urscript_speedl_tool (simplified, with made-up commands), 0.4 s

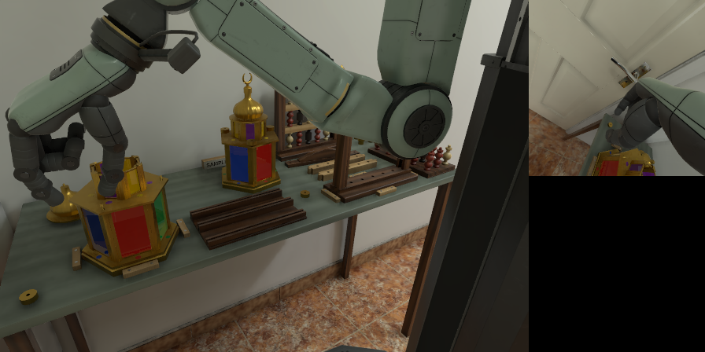R -223 179 342, -11 99 12, -89 -4 -45, 20, tips 19 29 149, 20 84 150, 8 52 90, -13 49 80. Base. Camera 423, 0 43 90, 100 1 0

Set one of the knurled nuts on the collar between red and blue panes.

speedl(in_tool([-0.257, 0.026, 0.049, 0.05, -0.10, 0.17]), a=5)
rq_move(212)
set_thumb([0.000, 0.000, 0.000])
set_index([0.000, 0.000, 0.000])
set_middle([0.000, 0.000, 0.000])
set_ring([0.000, 0.000, 0.000])
set_base([0.000, 0.000, 0.000])
